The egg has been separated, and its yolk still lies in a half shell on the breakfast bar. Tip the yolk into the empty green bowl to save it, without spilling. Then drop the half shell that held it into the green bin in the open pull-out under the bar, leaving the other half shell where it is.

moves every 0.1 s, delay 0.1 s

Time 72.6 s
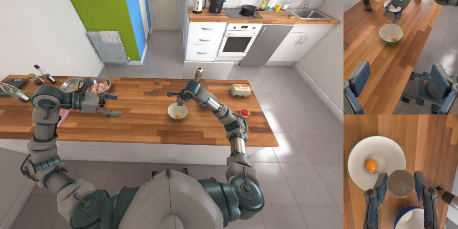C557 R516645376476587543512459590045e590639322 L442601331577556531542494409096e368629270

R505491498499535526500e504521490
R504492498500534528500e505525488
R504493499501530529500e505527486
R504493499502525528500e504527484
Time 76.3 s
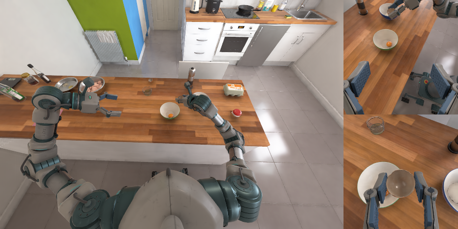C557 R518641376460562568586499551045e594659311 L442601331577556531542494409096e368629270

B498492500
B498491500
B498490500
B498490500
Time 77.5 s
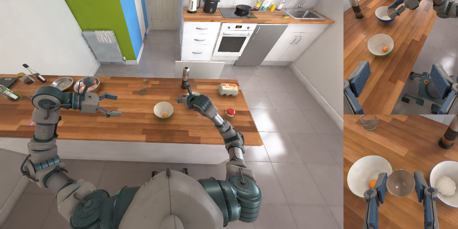C557 R518641376460562568586500551045e593659311 L442601331577556531542494409096e367629270

B500497500
hold
B499499500
B499498500
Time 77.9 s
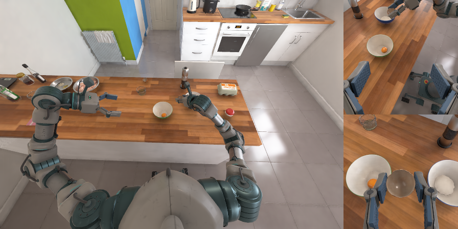C557 R518641376460562568586500551045e593659311 L442601331576556531542494409096e367629270

B499496500
B499495500
B499494500
B499493500
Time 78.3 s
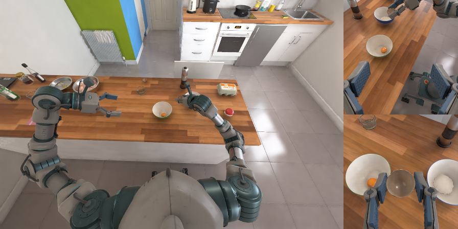C557 R518641376460562568586499551045e594659311 L442601331577556531542494409096e368629270

B498491500
B498490500
B498490500
B498491500
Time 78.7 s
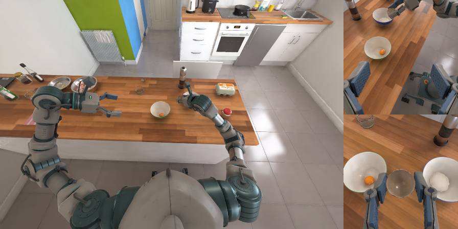C557 R518640376460562568586500551045e594659311 L443601331577556531542494409096e368629270

B498490500
B498490501
B498490501
B499491500
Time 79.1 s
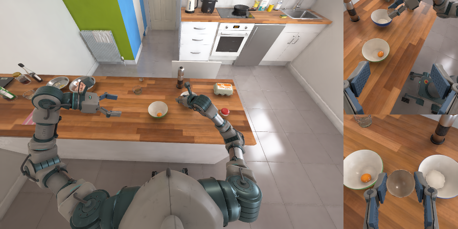C557 R518641376460562568586500551045e593659311 L442601331577556531542494409096e368629270

B499492500
B498493500
B498494500
B499496500
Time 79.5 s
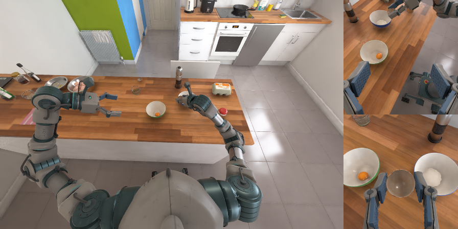C557 R518641376460562568586500551045e593659311 L442601331576556531542494409096e367629270

B500498500
hold
B500499500
R500499499 B500498500
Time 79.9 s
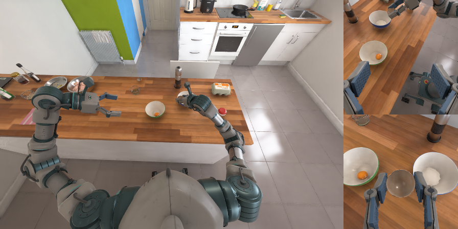C557 R518641376460562568586500551045e593659311 L442601331576556531542494409096e367629270

B499496500
B499495500
B499493500
B499492500
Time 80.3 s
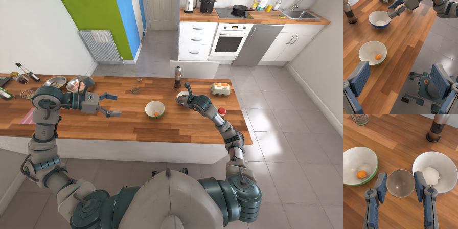C557 R518641376460562568586499551045e594659311 L443601331577556531542494409096e369629270

B498492500
B498491500
B498490500
B498490500
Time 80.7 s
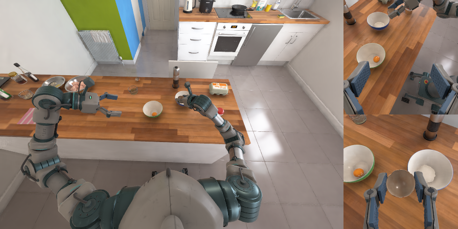C557 R518641376460562568586500551045e594659311 L442601331577556531542494409096e368629270

B498490500
B498490500
B498491501
B498491501
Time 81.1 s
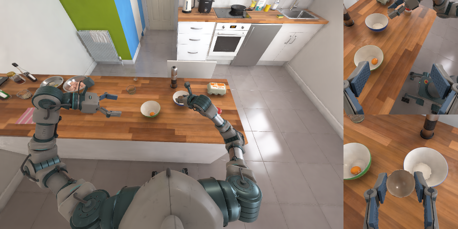C557 R518641376460562568586500551045e593659311 L442601331576556531542494409096e368629270

B498492500
B499493500
B499494500
B499495500
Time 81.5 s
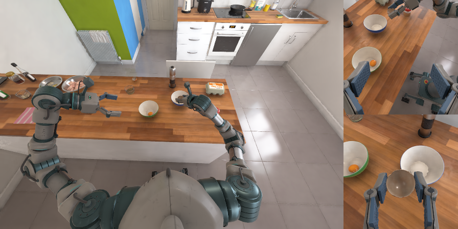C557 R518641376460562568586500551045e593659311 L442601331577556531542494409096e368629270

hold
hold
B500499500
B500498500
